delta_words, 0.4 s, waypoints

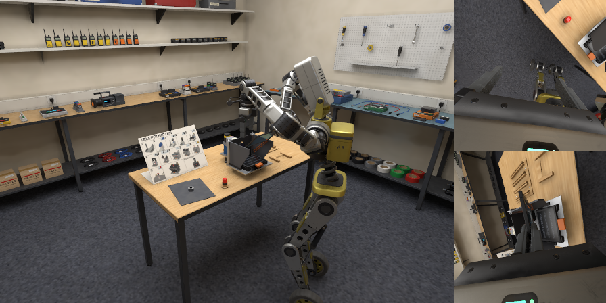R 270 569 1616, -16 67 73, 45 70 -54, 6. L 91 437 1263, 0 100 0, 38 0 92, 110. Base. Camera 874, 0 39 92, 100 1 0

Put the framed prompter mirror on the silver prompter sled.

R left 6 down 12 away 6 tipaway 0 close 6 L right 0 B500500500
